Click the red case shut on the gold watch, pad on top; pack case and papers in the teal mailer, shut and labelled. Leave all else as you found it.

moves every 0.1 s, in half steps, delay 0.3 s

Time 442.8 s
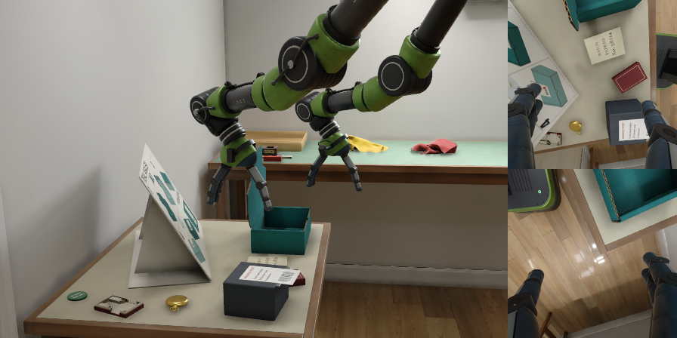C513 R556612686500600500412500548126t500425646i512574647m488574647e592530629 L488599598500600500588500452126t500575645i512426647m488426647e527516544

R502498496 L502498496
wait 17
Rt500501500i500499500m500499500 L505504494502500502500t500499500i500501500m500501500
Rt500509500i500491500m500491500 L521536482505494512500t500491500i500509500m500509500
Rt500512500i500488500m500488500 L543568462512490521500t500488500i500512500m500512500
R502496498t500511500i500489500m500489500 L565582436516490521500t500489500i500511500m500511500
Rt500510499i500490499m500490499 L579570413521496516500t500489500i500511500m500511500
Rt500511500i500489500m500489500 L586548398525506512500t500489500i500511500m500511500
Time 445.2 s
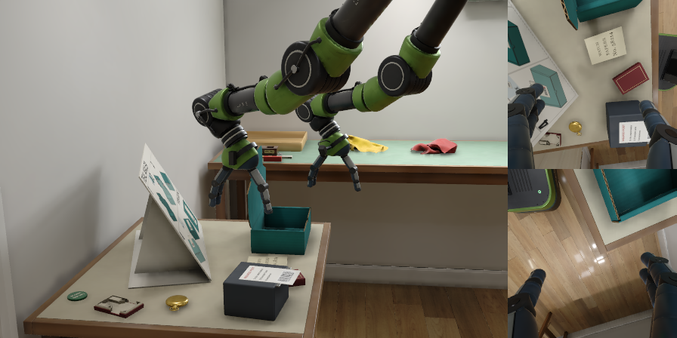C513 R556613686500600500412500548121t500430646i512568647m488568647e592530629 L490602597497600501588503453121t500570646i512432647m488432647e528518543

Rt500511500i500489500m500489500 L589532388527514512500t500489500i500511500m500511500
Rt500511500i500489500m500489500 L588516382530522518500t500489500i500511500m500511500
Ri500494500m500494500 L586504378530528522500t500489497i500511496m500511496
R500498498t500502500i500498500m500498500 L582496373530532526500t500489493i500511492m500511492
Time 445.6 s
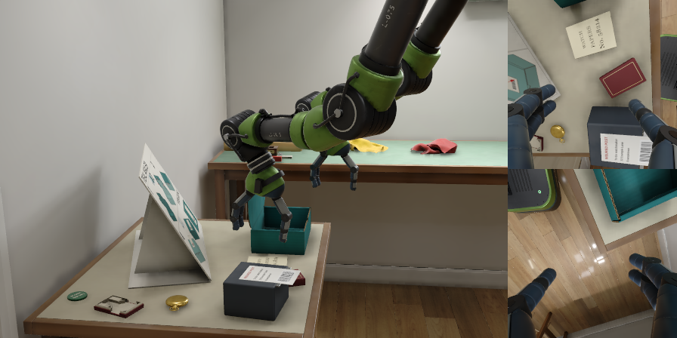C513 R556612686500600500412500548089t500446646i512553647m488553647e592530630 L504614582487598515587519455090t500554646i512447647m488447647e551540517

Rt500506500i500496500m500496500 L572492378526532526500t500488487i500513486m500513486
Rt500516498i500487499m500487499 L551492409518522519500t500494497i500503500m500503500
Rt500504500i500497500m500497500 L528494449509512511500t500488497i500508499m500508499
Rt500496500i500502500m500502500 L509498483t500497497i500500499m500500499
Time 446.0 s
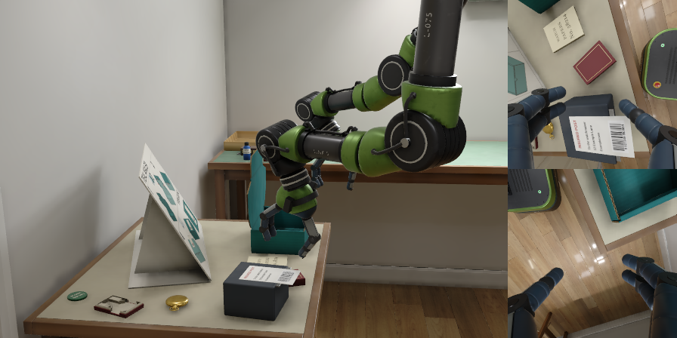C513 R556612686500600500412500548078t500452646i512547647m488547647e592529630 L515614565480593532577535447064t500542641i512460641m488460641e568545496

Lt500490496i500509495m500509495
Lt500485493i500512494m500512494
Lt500503500i500498500m500498500
Lt500498496i500502497m500502497
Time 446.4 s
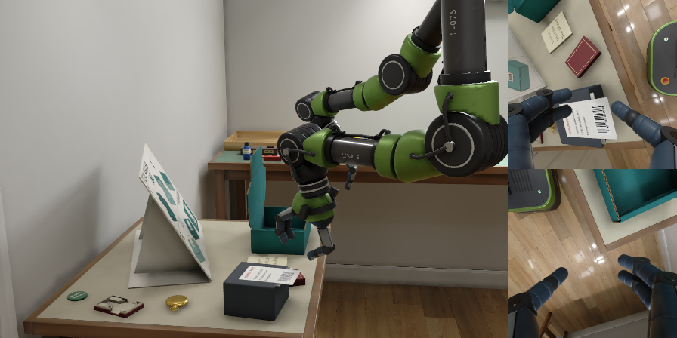C513 R556612685500600500412500548069t500457646i512543647m488543647e592529630 L520613556476589539570543444048t500532635i512467638m488467638e580544483

Lt500511499i500493498m500493498
L503498494
L503500494
hold
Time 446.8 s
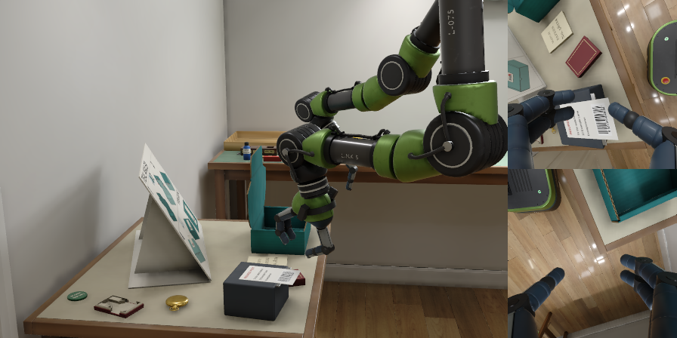C513 R556612686500600500412500548073t500454645i512545647m488545647e592529630 L520613557476589539570543444039t500528631i512471633m488471633e580544483

Li500499500m500499500
hold
hold
B503497500
B511489498
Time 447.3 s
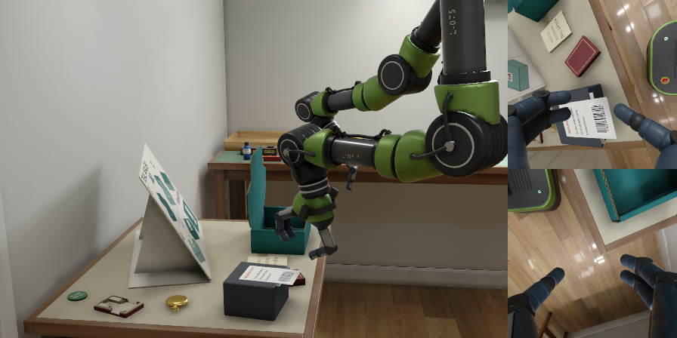C513 R556612686500600500412500548073t500454645i512545647m488545647e592529630 L520614556476589539570543444050t500534631i512467633m488467633e580544483

B521477496
B530467494
B536461494
B538460493
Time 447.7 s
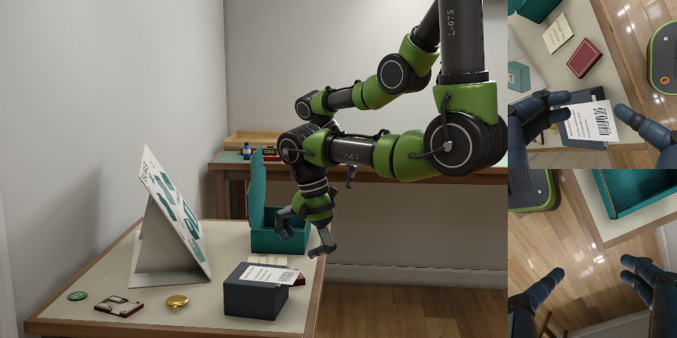C513 R555611690500600501413499549073t500454645i512545647m488545647e591529636 L519613561477589540570544443050t500534631i512467633m488467633e578544489

B535462494
B528470495
L505496486502500500500 B518481497
L505496484 B508493499
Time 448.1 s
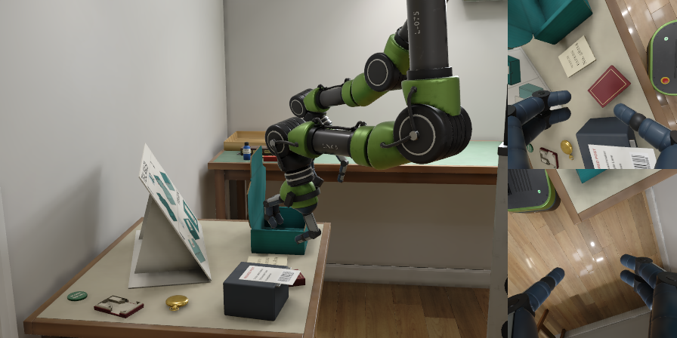C513 R552613717500600499414500550073t500454645i512545647m488545647e587529659 L513614588478589539569543442050t500534631i512467633m488467633e572544512

B507499500
B516502500
B528501499
B538501499
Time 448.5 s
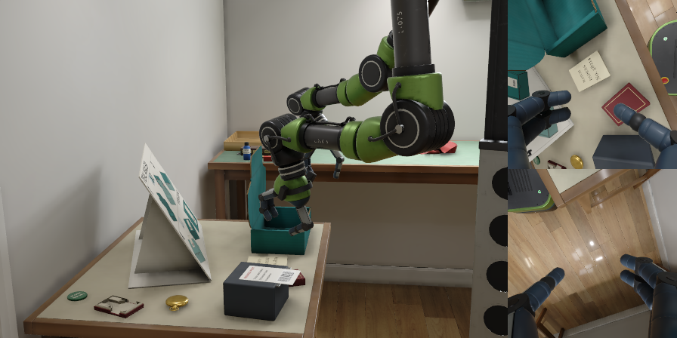C513 R552612722500600500414500551073t500454645i512545647m488545647e586530665 L512613594478589539569543442050t500534631i512467633m488467633e571544518

B545500499
B550500499
B552500499
B551501499
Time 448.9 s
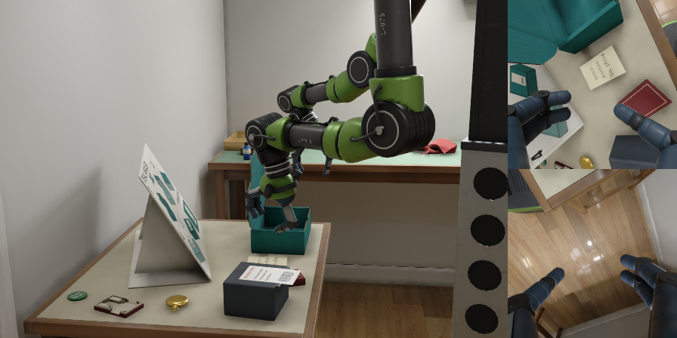C513 R539612730500600500414500551073t500454645i512545647m488545647e573529673 L499613601478589540569543441050t500534631i512467633m488467633e556544527

B547501499
B540501499
B532501500
B522501500
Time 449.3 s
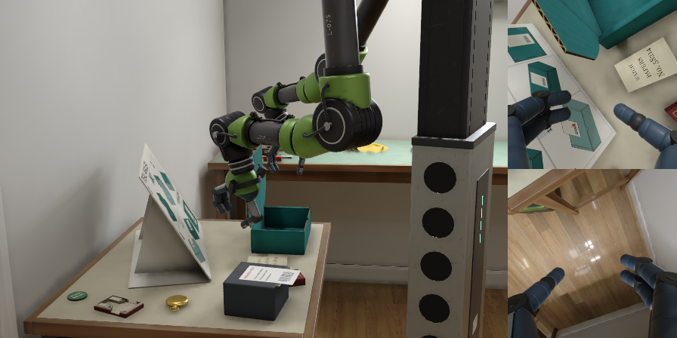C513 R520612741500600500414500551073t500454645i512545647m488545647e555530684 L480614613478589540569543441050t500534631i512467633m488467633e538544537

B511500500
hold
hold
hold
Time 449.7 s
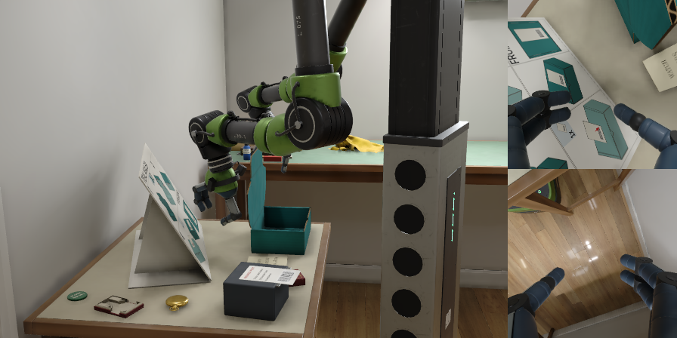C513 R511613746500600500414500551073t500454645i512545647m488545647e547530688 L471614618478589540569543441050t500534631i512467633m488467633e530544542

hold
hold
hold
hold
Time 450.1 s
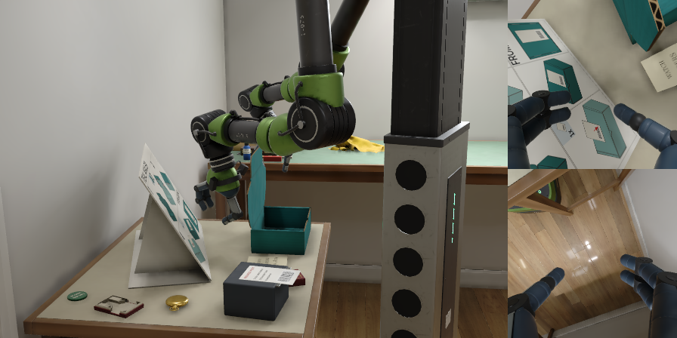C513 R513612745500600500414500551073t500454645i512545647m488545647e546529689 L472613617478589540568543441050t500534631i512467633m488467633e529544542

hold
hold
L504500451498486496500
L504504407493470493500
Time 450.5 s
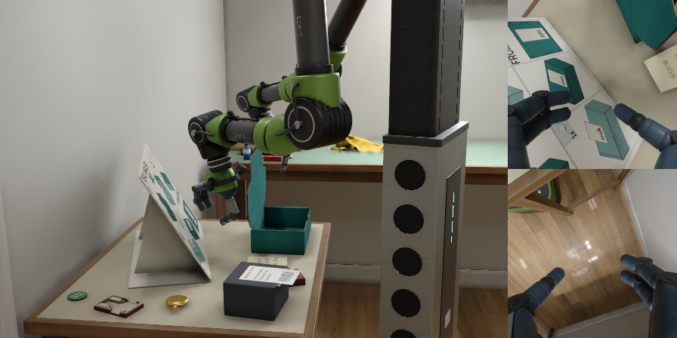C513 R512613746500600500414500551073t500454645i512545647m488545647e546529689 L471614618478589540569543441050t500534631i512467633m488467633e529544542

L507508371487456491500
L510510361482448496500
L510512359474444498500
L506514359468442499500
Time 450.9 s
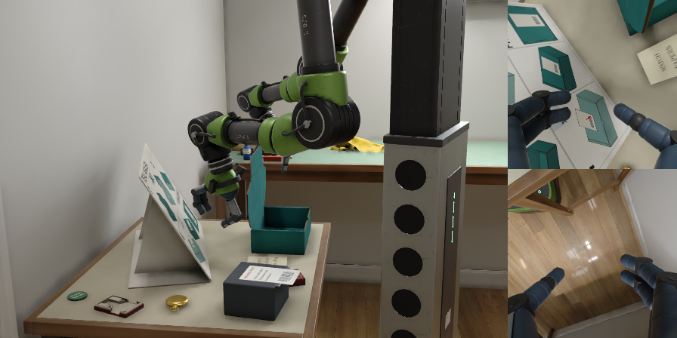C513 R512612746500600500414500551073t500454645i512545647m488545647e546529689 L472614609477591536575540447050t500534631i512467633m488467633e532544540

L490522362464442497500
L473530368463446495500
L448546382471456486500
L427558396484464477500
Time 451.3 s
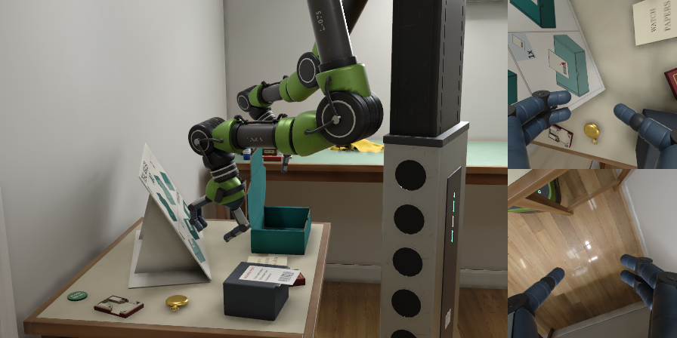C513 R512612746500600500414500551073t500454645i512545647m488545647e546529689 L473616586471595514589532468050t500534631i512467633m488467633e543541536

L410568409501472470500
L407570418515478469500
L431550442516486477500
L461526465
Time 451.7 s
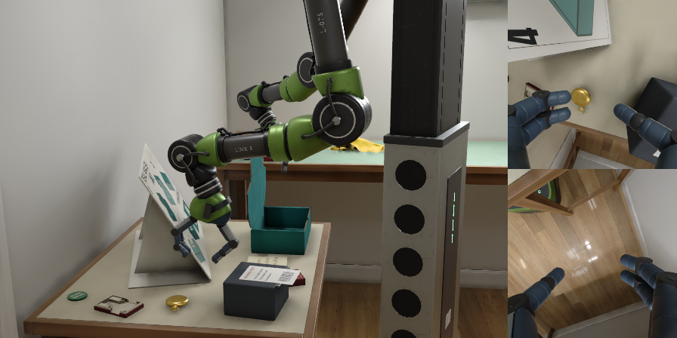C513 R512612746500600500414500551073t500454645i512545647m488545647e546529689 L463626565481598495598519489050t500534631i512467633m488467633e536544548

hold
hold
hold
hold
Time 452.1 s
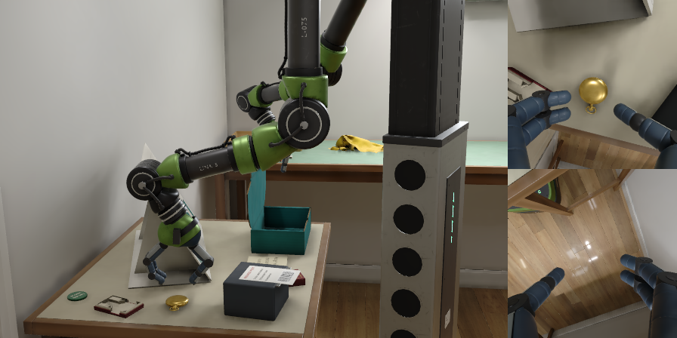C513 R512612746500600500414500551073t500454645i512545647m488545647e546529689 L454632558491600501600509496050t500534631i512467633m488467633e522545552

hold
hold
R500498498 L498500500
L498500502
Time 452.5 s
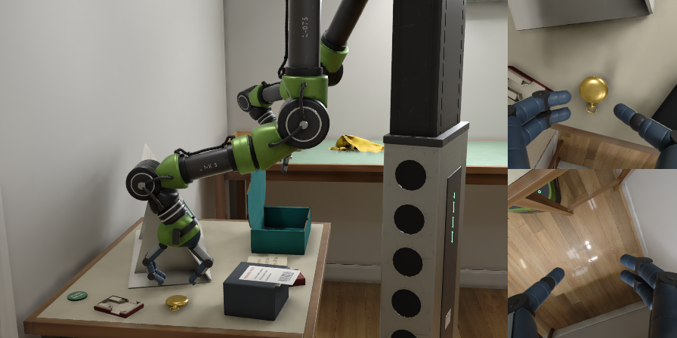C513 R512612746500600500414500551073t500454645i512545647m488545647e546529689 L454632558491600500600509496050t500534631i512467633m488467633e522545552

hold
L500500500
hold
hold
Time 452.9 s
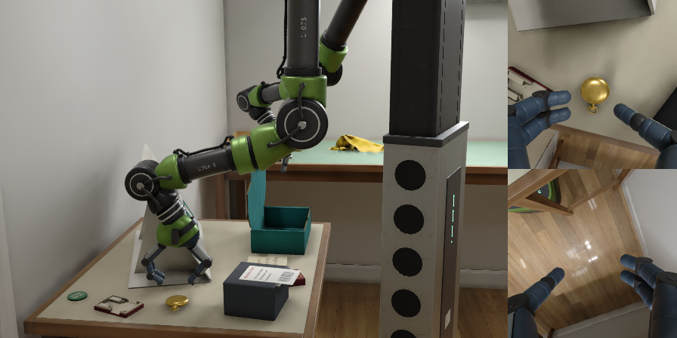C513 R512612746500600500414500551073t500454645i512545647m488545647e546529689 L453632558491600500600509496050t500534631i512467633m488467633e522545552

L502520498
L502538498500502500500
L502548498
L502546498
L502542498
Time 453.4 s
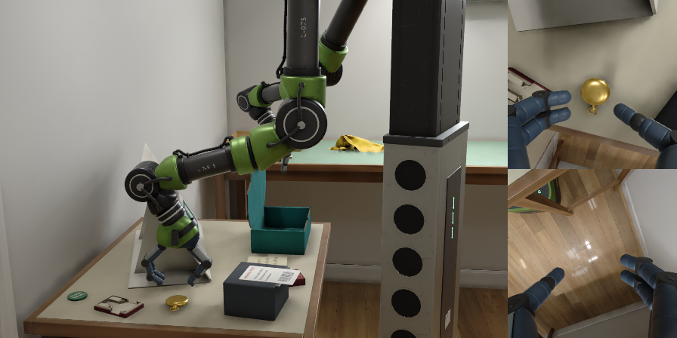C513 R512612746500600500414500551073t500454645i512545647m488545647e546529689 L454635558491600500600509496050t500534631i512467633m488467633e521545552

L502538498
L502524498
L502512498
hold
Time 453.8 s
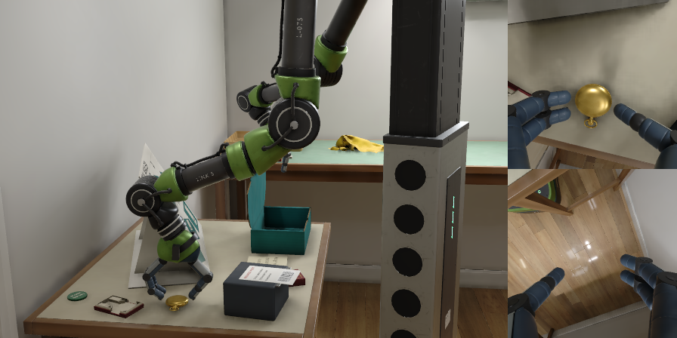C513 R512612746500600500414500551073t500454645i512545647m488545647e546529689 L454642558491600500600509495050t500534631i512467633m488467633e517545553

Lt500501501
hold
hold
hold
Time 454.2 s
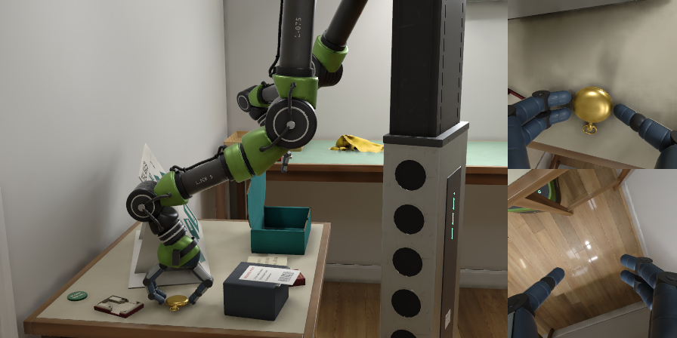C513 R512612746500600500414500551073t500454645i512545647m488545647e546529689 L454643558492600500600508495049t500534631i512467633m488467633e516545553

Lt500497499i500504498m500504498
Lt500488499i500512498m500512498
hold
Lt500498499i500504499m500504499
Lt500496497i500503498m500503498
Lt500495496
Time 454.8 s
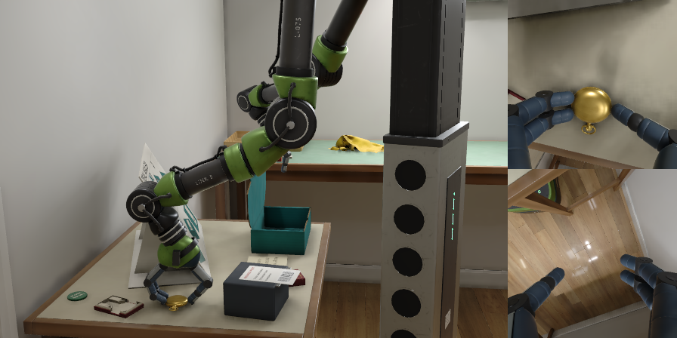C513 R512612746500600500414500551073t500454645i512545647m488545647e546529689 L454644558492600500600508495040t500529630i512472631m488472631e516545553

hold
Li500504498
Lt500495498m500505498
hold
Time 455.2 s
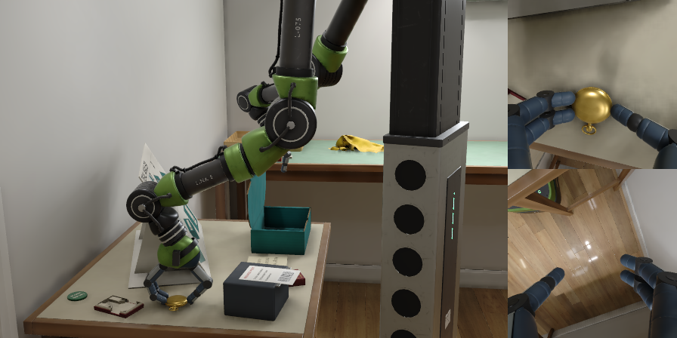C513 R512612746500600500414500551073t500454645i512545647m488545647e546529689 L454644558491600500600509495040t500529629i512472631m488472631e517545553

Lt500494498i500506498
hold
Lt500492498i500507498m500507498
hold
Lt500491497i500508497m500508497
hold
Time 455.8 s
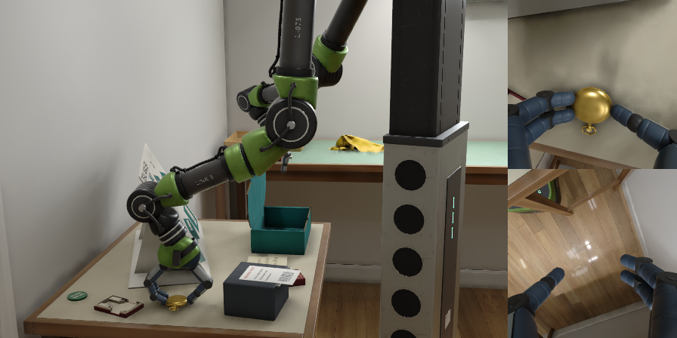C513 R512612746500600500414500551073t500454645i512545647m488545647e546529689 L454644558491600500599509495040t500529629i512472631m488472631e517545553

L504500498
Lt500490496i500509496m500509496
hold
Lt500489496i500510496m500510496
hold
Lt500488495i500511496m500511496
L500498500
Lt500486494i500512495m500512495
hold
L502498498t500489496
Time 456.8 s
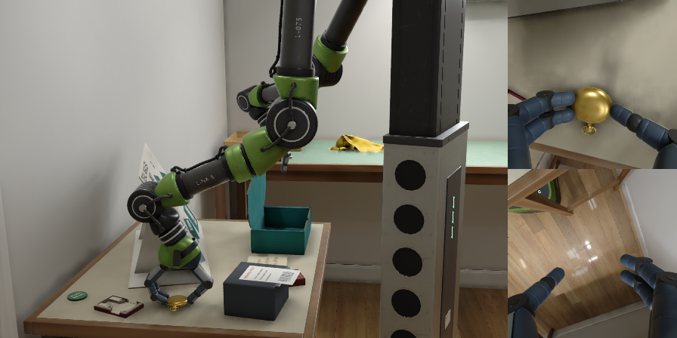C513 R512612746500600500414500551073t500454645i512545647m488545647e546529689 L454644558491600500599509495039t500529629i512472631m488472631e517545553

Lt500489497i500512495m500512495
hold
hold
hold
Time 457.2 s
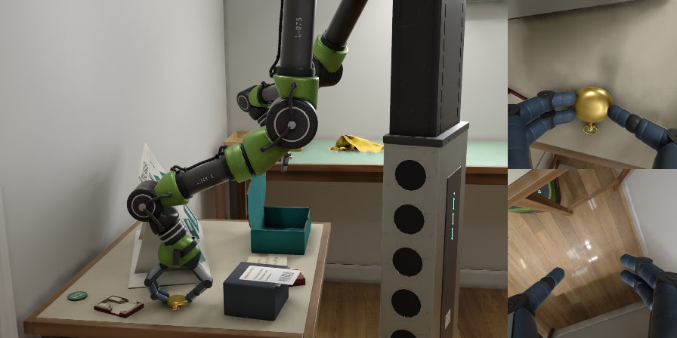C513 R512612746500600500414500551073t500454645i512545647m488545647e546529689 L454643558491600500600509495036t500526627i512473630m488473630e517545553

L502500498
L502498498
hold
L502496500
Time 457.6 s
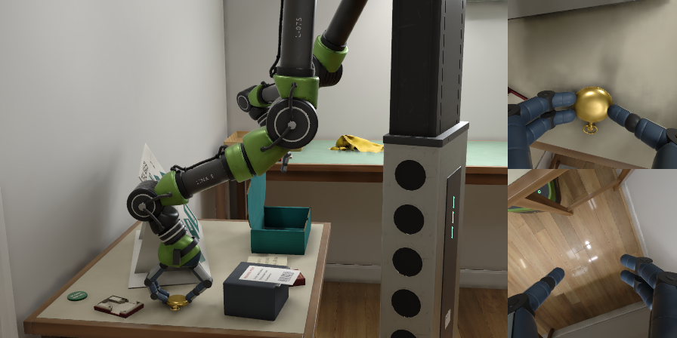C513 R512612746500600500414500551073t500454645i512545647m488545647e546529689 L454643558491600500600509495035t500526628i512473630m488473630e517545553

L502492500
L500472500
L500450498500502500500
L498436498500506500500
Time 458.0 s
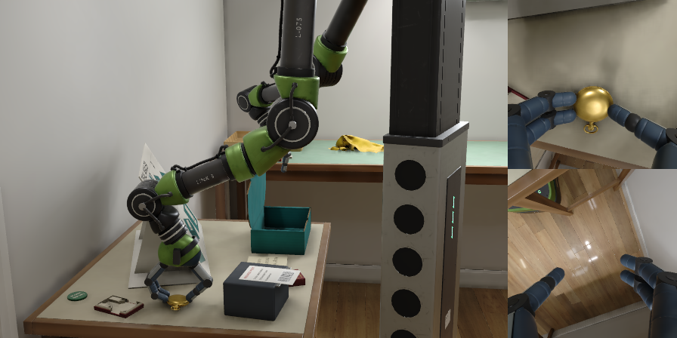C513 R512612746500600500414500551073t500454645i512545647m488545647e546529689 L454643558491600500600509495035t500527629i512474630m488474630e518545552

L496436496500514502500
L488452495501534506500
L479468492499558508500
L471480490499576506500
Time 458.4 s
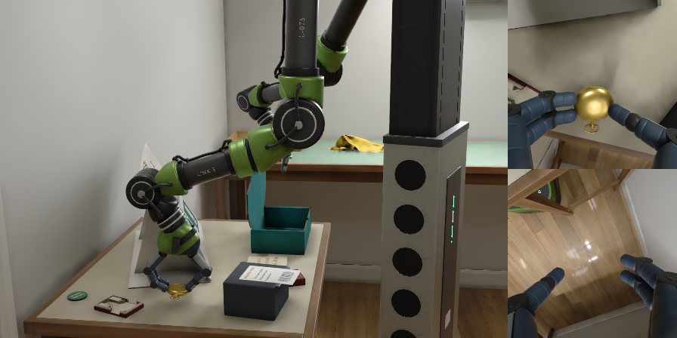C513 R512612746500600500414500551073t500454645i512545647m488545647e546529689 L454634558491600501599509492035t500527629i512474630m488475630e521545552

L467486489498584504500
L463488489498586500500
L463490487498586498500
L459492487498588496500
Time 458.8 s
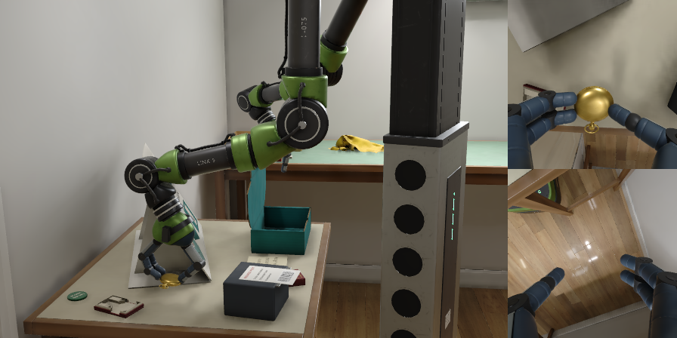C513 R512612746500600500414500551073t500454645i512545647m488545647e546529689 L450630557488599504592512462035t500527629i512474630m488475630e522545552

L459496487498588496500
L459500487496588498500
L457504488496588500500
L459506489496588500500
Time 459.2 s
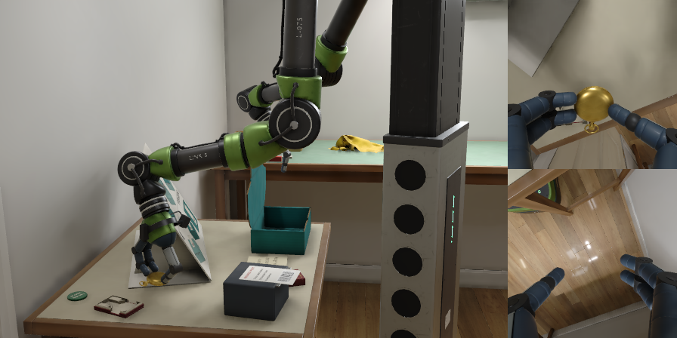C513 R512612746500600500414500551073t500454645i512545647m488545647e546529689 L443629555492599508563511423035t500527629i512474630m488475630e519545552

L459508489496586500500
L459510491496586502500
L457512492494586502500
L457514494494588501500
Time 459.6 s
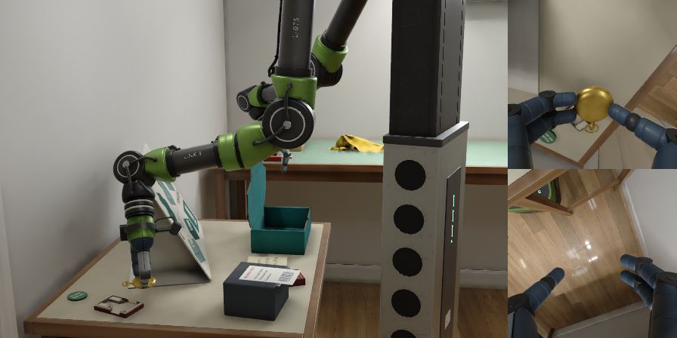C513 R512612746500600500414500551073t500454645i512545647m488545647e546529689 L436629554498600509518509402035t500527629i512474630m488475630e516545553

L457514494492582501500
L469510495492560501500
hold
L496500498498512502500
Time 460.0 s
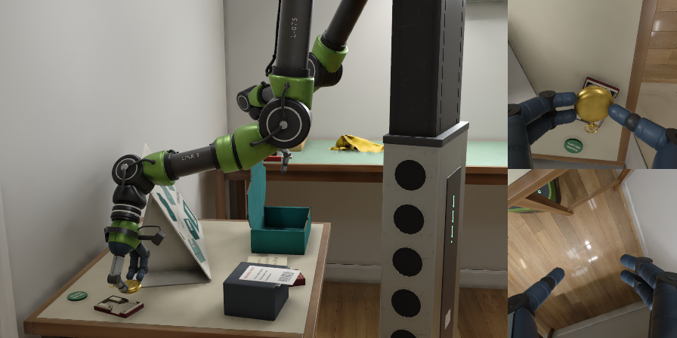C513 R512612746500600500414500551073t500454645i512545647m488545647e546529689 L428632552502600506464506407035t500527629i512474630m488475630e513545553

hold
hold
hold
L502514500500502500500
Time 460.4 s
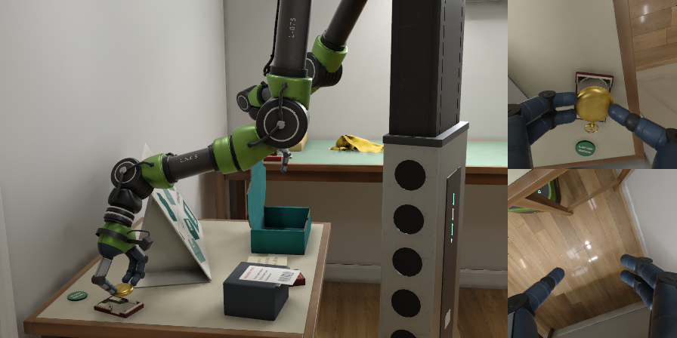C513 R512612746500600500414500551073t500454645i512545647m488545647e546529689 L426633552503600503451504413035t500527629i512474630m488475630e513545553

L502528502500504500500
L500538502502506500500
L500540502
L500534502
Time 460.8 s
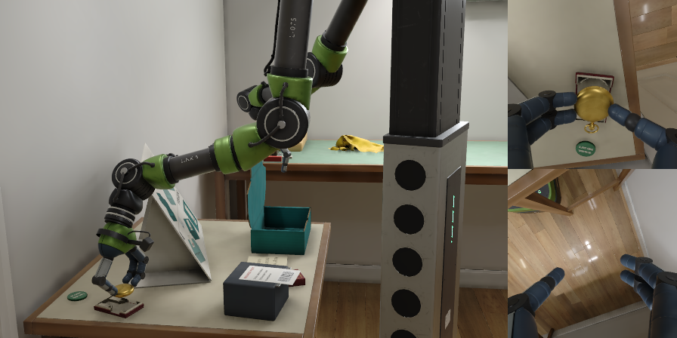C513 R512612746500600500414500551073t500454645i512545647m488545647e546529689 L426634552502600503450504413035t500527629i512474630m488475630e513545553

L502528500
hold
Lt500490496i500508497m500508497
Lt500497499i500503499m500503499
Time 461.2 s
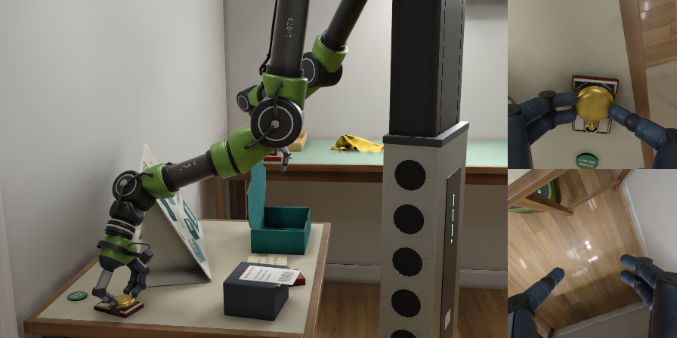C513 R512612746500600500414500551073t500454645i512545647m488545647e546529689 L426640553503600504448505414035t500527629i512474630m488475630e510545554

Lt500501500i500499500m500499500
Lt500502500i500498500m500498500
Lt500504500i500496500m500496500
hold
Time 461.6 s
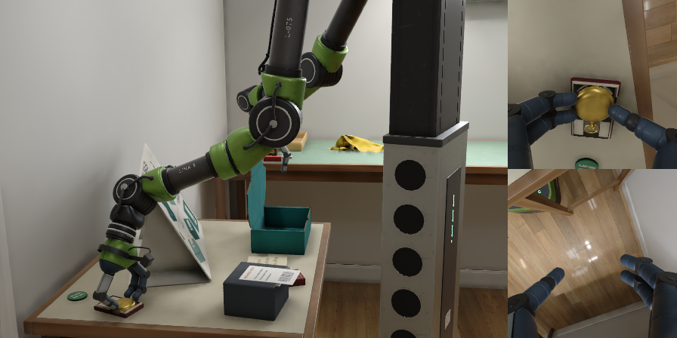C513 R512612746500600500414500551073t500454645i512545647m488545647e546529689 L426642553502600504448505415035t500527629i512474630m488475630e509544554

hold
hold
Lm500499500
hold
hold
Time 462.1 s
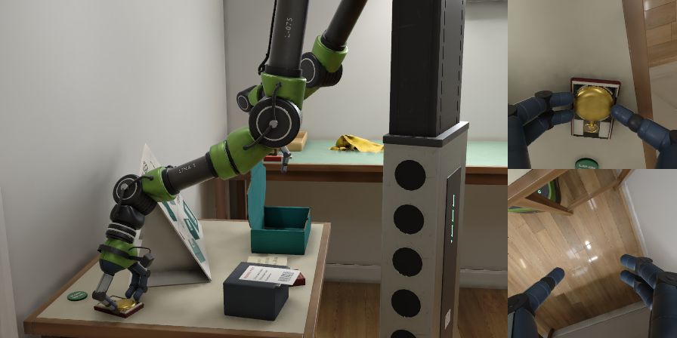C513 R512612746500600500414500551073t500454645i512545647m488545647e546529689 L426642553502600504448505415043t500531629i512470630m488470630e509544554

L502482498
L500464500
L498438500500504502500
L492424503500512500500t500502500i500498500m500498500
L473434512502534500500
L450454522504558498500
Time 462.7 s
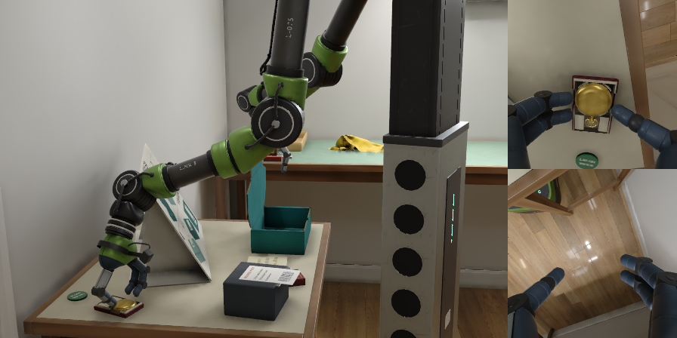C513 R512612746500600500414500551073t500454645i512545647m488545647e546529689 L426638553502600504448505415044t500531629i512470630m488470630e511545554

L430478532504576498500
L421492535504584500500
L415504539504588502500
L412514546502588506500
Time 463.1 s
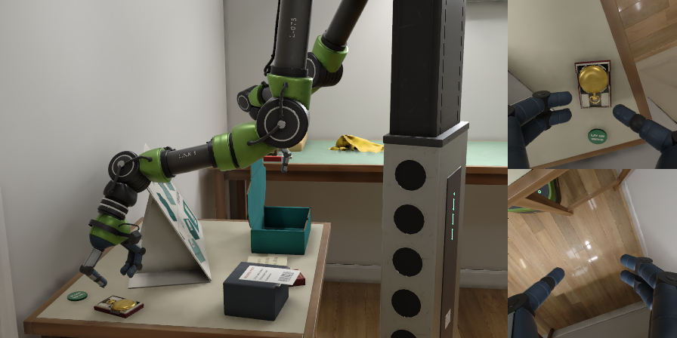C513 R512612746500600500414500551073t500454645i512545647m488545647e546529689 L419628556504600505427506431047t500533629i512468630m488468630e511545554

L408522556499588508500
L411528560495582512500
L436520546495558510500
L464512525
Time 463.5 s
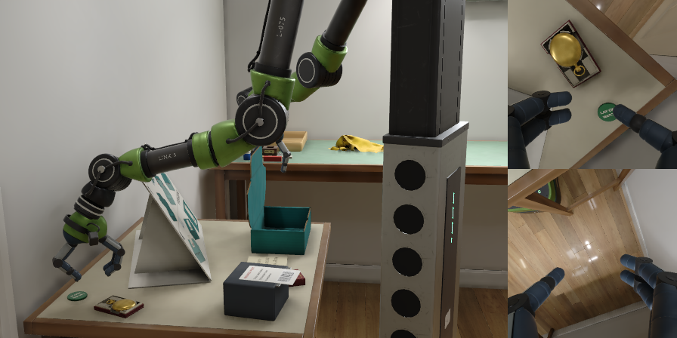C513 R512612746500600500414500551073t500454645i512545647m488545647e546529689 L405630564506600503403506475047t500533629i512468630m488468630e499543555

hold
hold
hold
L504498498
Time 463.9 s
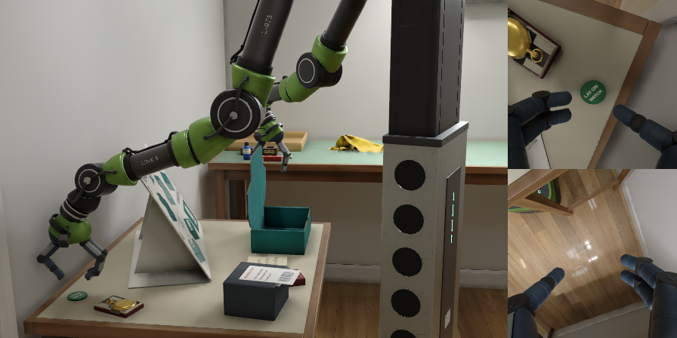C513 R512612746500600500414500551073t500454645i512545647m488545647e546529689 L396633569502600500400502500047t500533629i512468630m488468630e490540557

L502508500502502500500
L504528502
L502542502
L504546502
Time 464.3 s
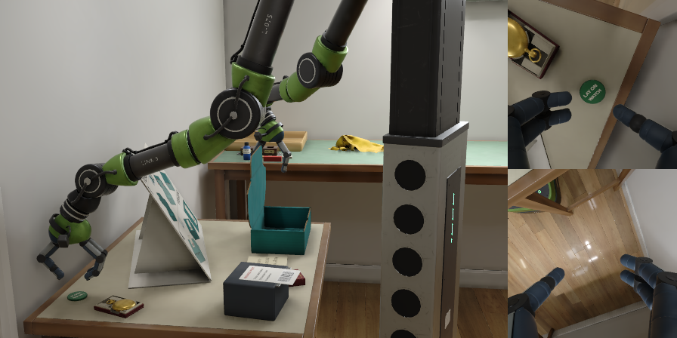C513 R512612746500600500414500551073t500454645i512545647m488545647e546529689 L396633569502600500400502500047t500533629i512468630m488468630e490540557

L502540500
L504538500
L502528498
L502518500
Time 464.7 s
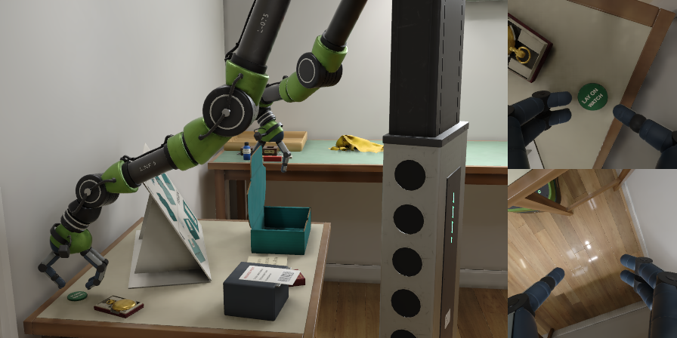C513 R512612746500600500414500551073t500454645i512545647m488545647e546529689 L397641570502600501400502501047t500533629i512468630m488468630e486538558

hold
hold
Lt500501501
hold
